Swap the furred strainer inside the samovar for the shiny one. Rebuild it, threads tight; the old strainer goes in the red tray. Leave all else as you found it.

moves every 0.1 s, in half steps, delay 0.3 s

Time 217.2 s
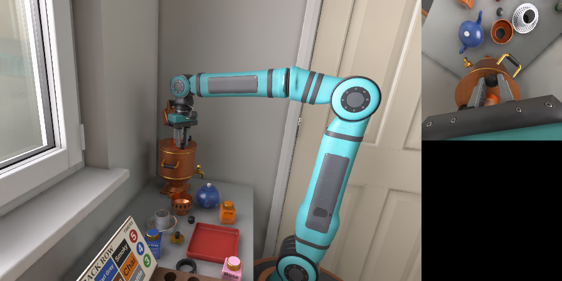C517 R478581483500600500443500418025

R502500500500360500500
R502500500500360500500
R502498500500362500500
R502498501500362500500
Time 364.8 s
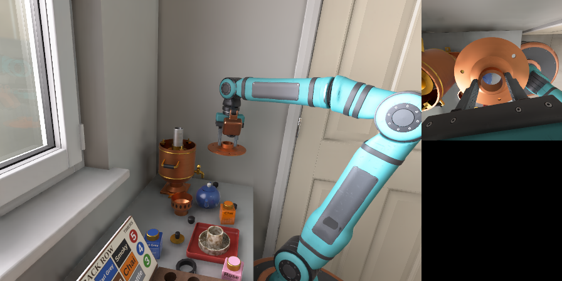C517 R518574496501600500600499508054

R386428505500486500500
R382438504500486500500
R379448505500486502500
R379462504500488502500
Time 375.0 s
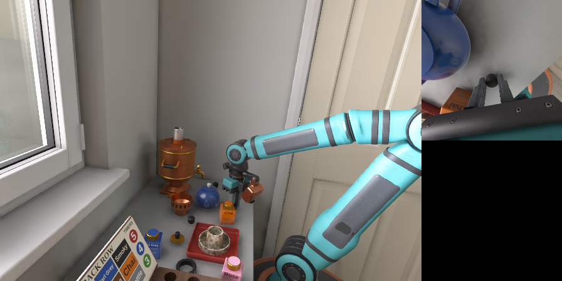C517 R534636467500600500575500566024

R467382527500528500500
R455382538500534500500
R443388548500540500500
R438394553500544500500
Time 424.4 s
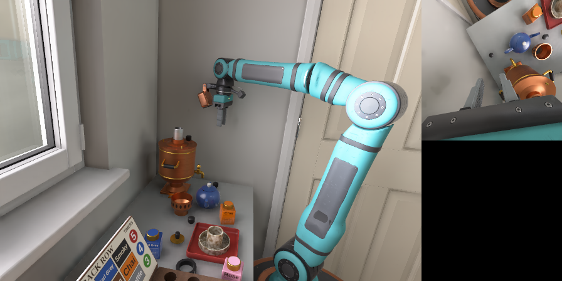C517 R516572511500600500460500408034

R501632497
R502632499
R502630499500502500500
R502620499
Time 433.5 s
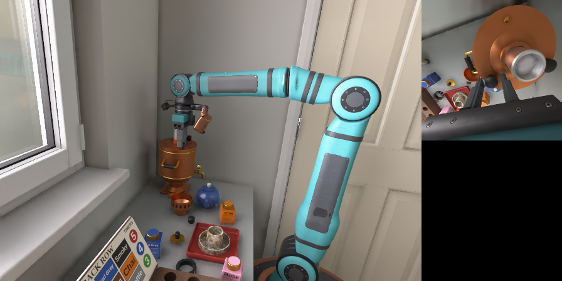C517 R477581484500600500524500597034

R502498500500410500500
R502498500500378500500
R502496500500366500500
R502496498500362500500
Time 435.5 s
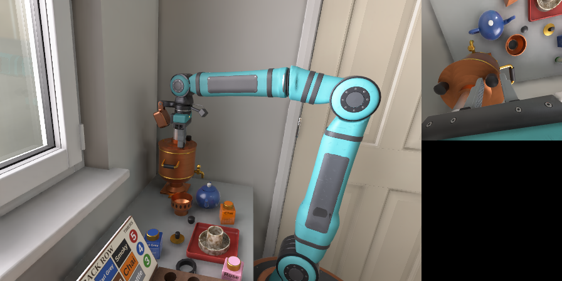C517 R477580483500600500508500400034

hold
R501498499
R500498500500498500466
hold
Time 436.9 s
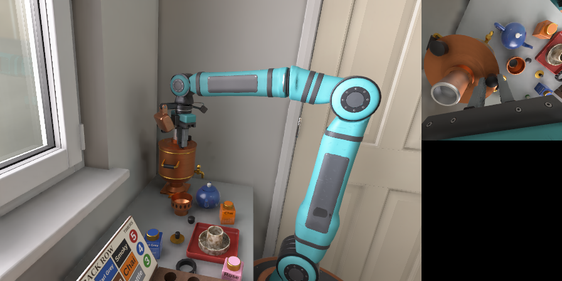C517 R478580483500600500546500411025

R500500502502640500500
R500500502500640502500
R501500502501640502500
R501500502502640499500
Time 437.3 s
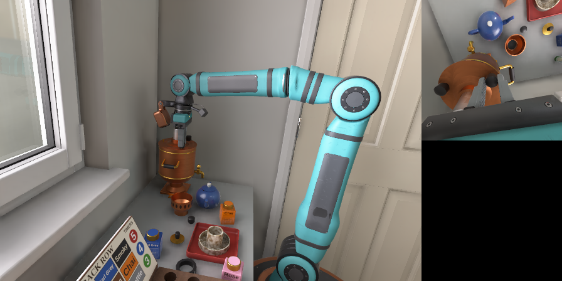C517 R478580483500600500456500410025

R502500501500640500500
R502500501502640501500
R500500500502640501500
R500502502502640500500
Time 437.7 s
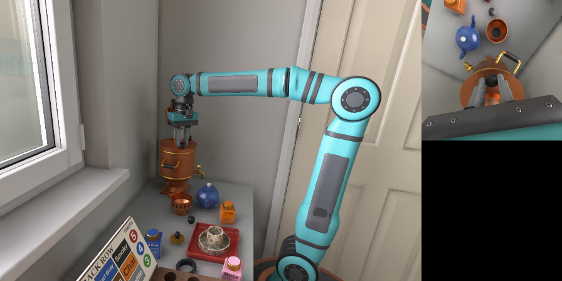C517 R478580483500600499407500463025

R500502502500640500500
R501502502500640500500
R501502502500640500500
R501502501500640500500
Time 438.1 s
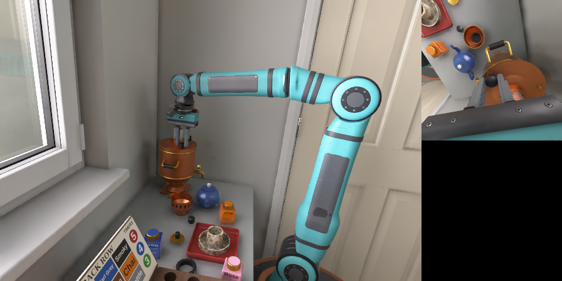C517 R478580483500600500410500544025

R502502501500640500500
R502502501500632500500
R500502500500594500500
R500502500500550500510
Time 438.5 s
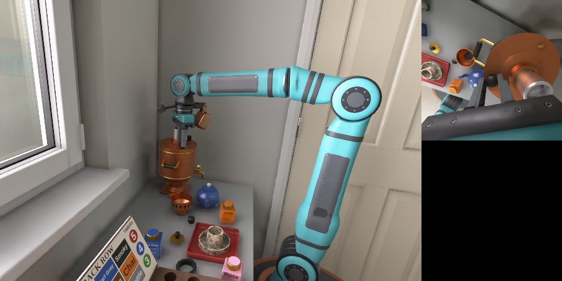C517 R478580483500600500472500596025

hold
hold
hold
R504496499500492500500
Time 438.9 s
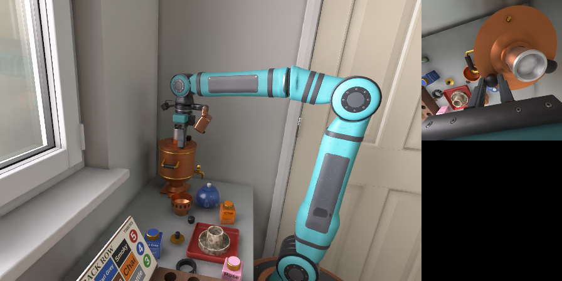C517 R477581483500600500523500597035

R502498500500454500500
R502498500500410500500
R502498500500378500500
R502496500500366500500
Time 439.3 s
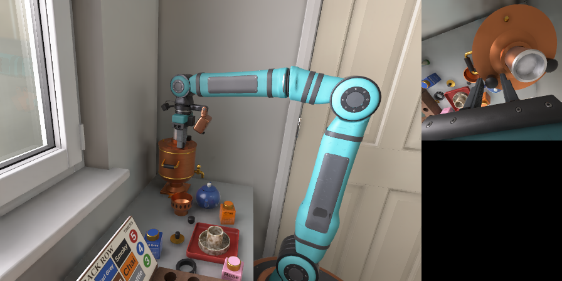C517 R477581483500600500521500598035

R502496500500362500500
R503498499500362500500
R503498499500362500500
R501498499501362501500
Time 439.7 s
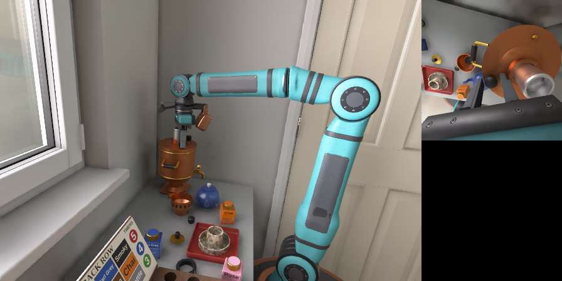C517 R477581483500600500452500588035

R502498499501362502500
R502498499501362502500
R502498500500362500500
R502496498500362500500
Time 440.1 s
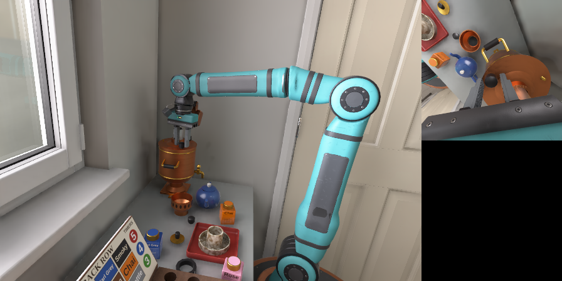C517 R477581483500600500403500523035

R502496499500362500500
R503498499500362500500
R503498500500362500500
R502498499500362500500
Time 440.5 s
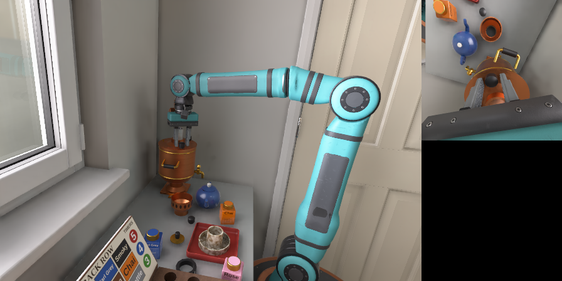C517 R477581483500600500417500444035

R502498499500362500500
R502498500498362500500
R502498500498362500500
R502496500500370500500
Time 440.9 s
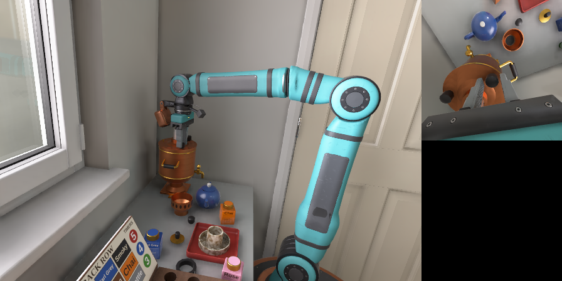C517 R477581483500600500487500401035

R503496499500408500500
R503498499500452500500
hold
R500498500500498500465
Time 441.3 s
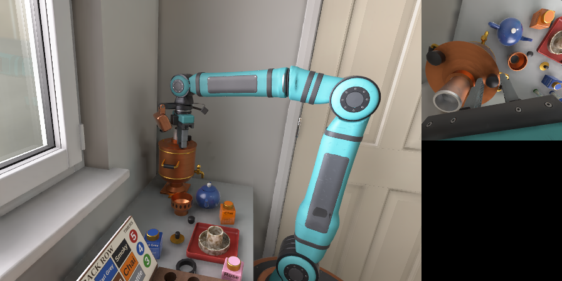C517 R477580483500600500562500422035

R501498499
hold
hold
hold
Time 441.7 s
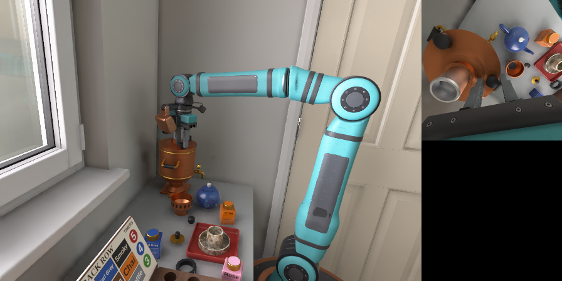C517 R478581483501600500572500430025

hold
R500500500499546501500
R500500500500592503500
R500500500501628501500
R500500500502638501500
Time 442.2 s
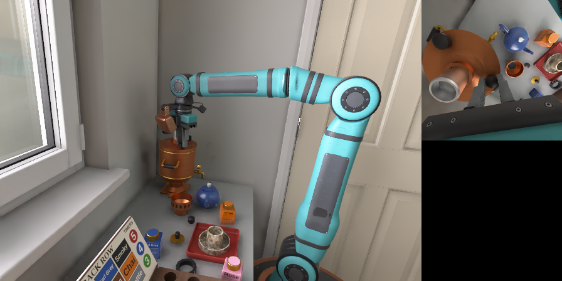C517 R478581483501600500567500426025

R500500500502640501500
R500500500502640500500
R500500502500640500500
R500500502500640502500
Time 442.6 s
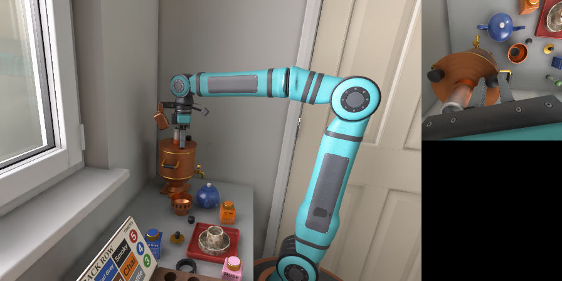C517 R478581483500600500496500400025

R501500502503640501500
R500500503503640500500
R499500502502640501500
R499500502502640501500
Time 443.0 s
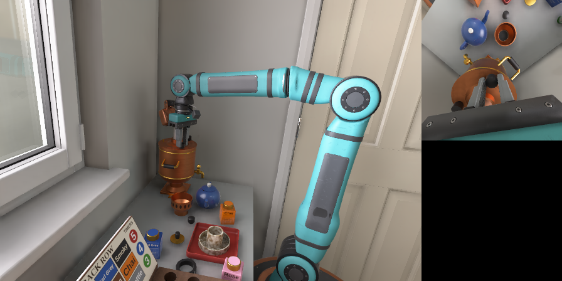C517 R478581483500600499423500436025

R499500502502640501500
R500502502502640500500
R500502502500640500500
R501502502500640500500
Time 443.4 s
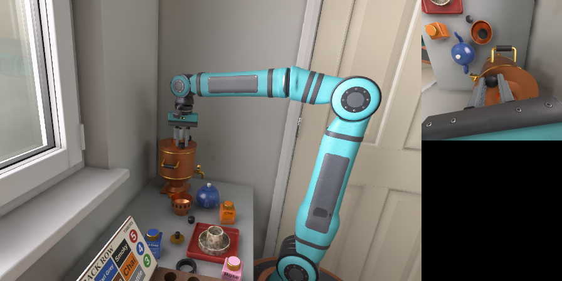C517 R478581483500600500401500514025

R501502502500640500500
R501502501499640499500
R502502501500640500500
R502502501500632500500
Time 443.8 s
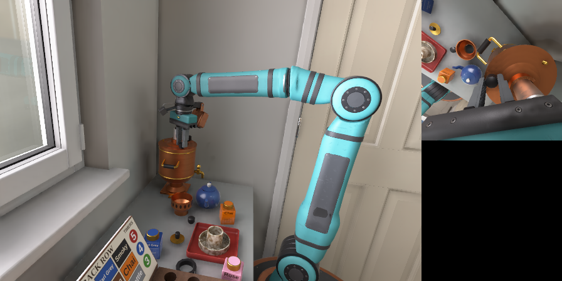C517 R477581483499600500444500583025

R502502500500592500500
R502502502500548500510
hold
hold
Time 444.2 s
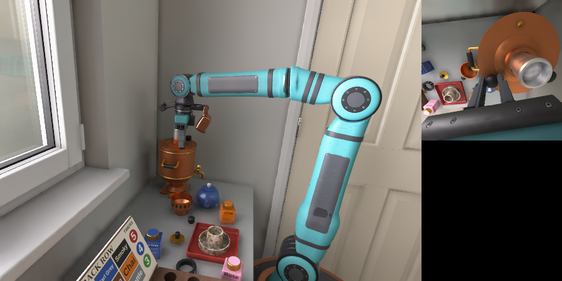C517 R477581483500600500520500598025

hold
R501496498500494500500
R501496498500454500500
R501498498500410500500
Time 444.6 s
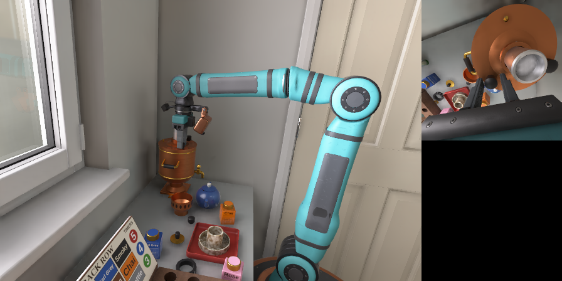C517 R477581484500600500524500597035

R502498500500376500500
R502498500500366500500
R502496500500362500500
R503496499500362500500
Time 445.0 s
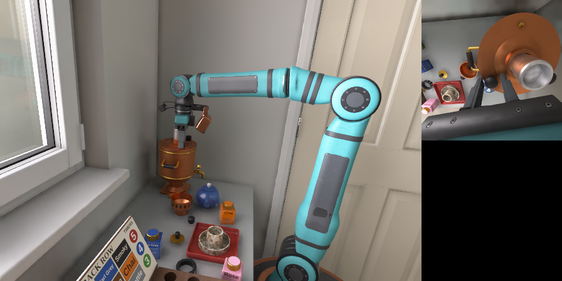C517 R477581483500600500471500596035

R503496499500362500500
R501498499500362500500
R502498499500362500500
R502498499500362500500
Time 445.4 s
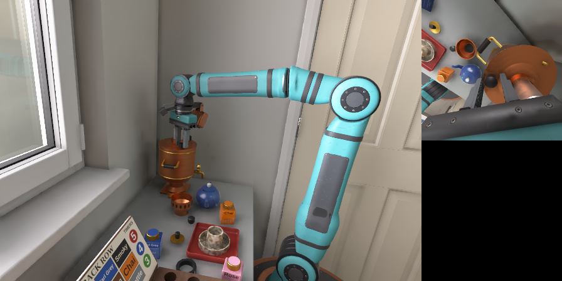C517 R477581483500600500415500552035

R502496500500362502500
R502496498500362502500
R502496499499362502500
R503496499500362500500
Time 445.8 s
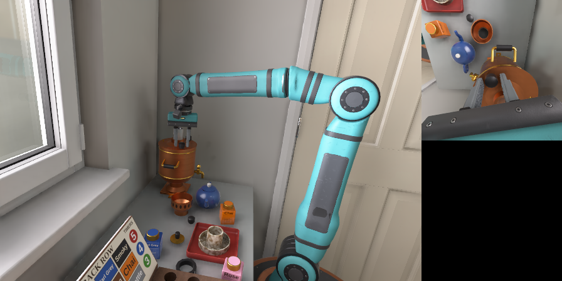C517 R477581483500600500404500471035

R503498500500362500500
R502498499500362500500
R502498499500362500500
R502496500500362502500
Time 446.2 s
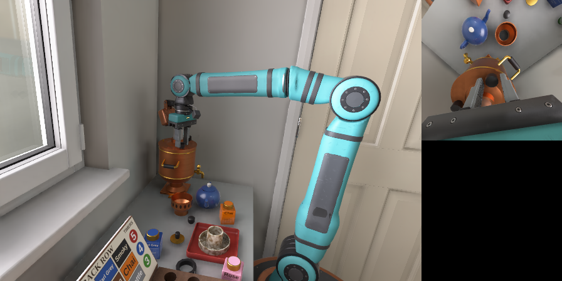C517 R478581483500600500467500406035

R502496500500362502500
R502496500500370500500
R502498501500408500500
hold
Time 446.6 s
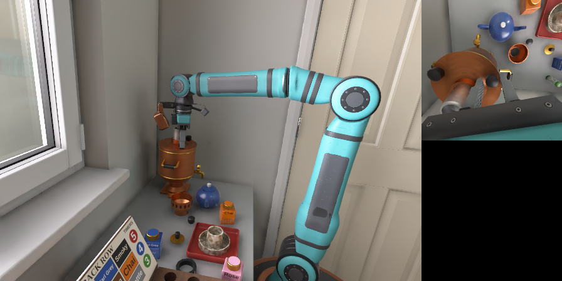C517 R477580483500600500538500408035

R501498499
R501498499500498500465
hold
hold
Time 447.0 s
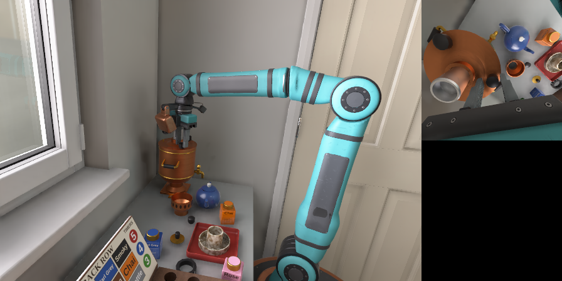C517 R477581483500600500571500430035

hold
R500498500500500500500
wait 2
R500500500500546500500
R500500500500594500500
R500500500500628500500
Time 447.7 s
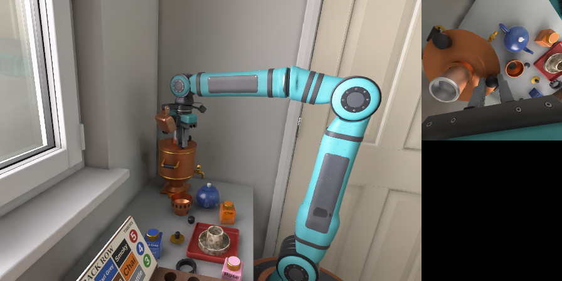C517 R478580483500600500572500430024

R500500500500638500500
R500500500500638500500
R500500500500640500500
R500500502500640500500
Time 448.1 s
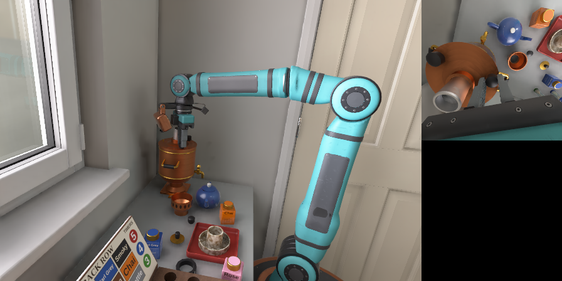C517 R478581483500600500517500401024

R500500502500640500500
R501500502500640500500
R501500502501640502500
R502500501502640501500
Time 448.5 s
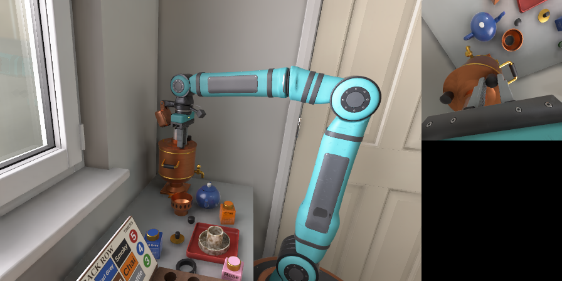C517 R478581483500600500447500415024

R499500502502640501500
R499500502502640501500
R500502502502640500500
R500502502502640500500
